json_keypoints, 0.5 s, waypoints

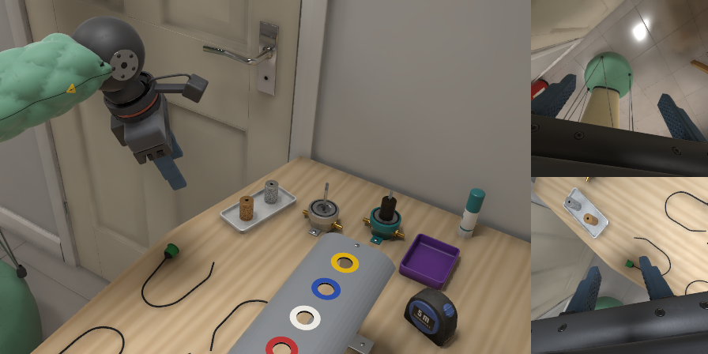R 696 -498 199, 35 14 -93, 3 -99 -14, 52. L 444 -14 365, 0 0 -100, 0 -100 0, 110. Camera 693 -1196 710, 15 78 -61, 99 -16 4
{"right": {"points": [654.1, -515.7, 309.8, 694.6, -462.6, 203.7, 696.6, -533.9, 193.4]}, "left": {"points": [443.6, -14.0, 485.3, 443.6, -78.8, 365.2, 443.5, 51.2, 365.4]}}

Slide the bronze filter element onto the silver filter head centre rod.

{"right": {"points": [820.7, -403.1, 242.9, 821.0, -366.9, 123.0, 820.8, -439.0, 122.9]}, "left": {"points": [444.7, -14.9, 484.8, 444.6, -79.8, 364.7, 444.6, 50.2, 364.8]}}
